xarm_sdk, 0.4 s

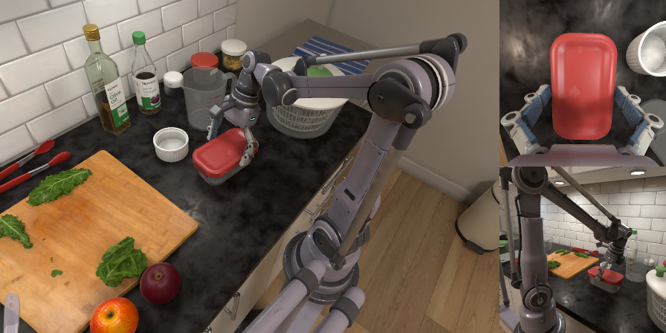R 336 -65 57, 3 32 -95, 99 -11 0, 106. Camera -17 390 656, 35 -57 -75, -79 -61 10
arm.set_servo_cartesian([335.9, -64.6, 57.5, -179.8, -18.5, 83.5])
arm.set_gripper_position(848)

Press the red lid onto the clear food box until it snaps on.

arm.set_servo_cartesian([336.1, -64.6, 74.2, -180.0, -18.6, 83.6])
arm.set_gripper_position(850)
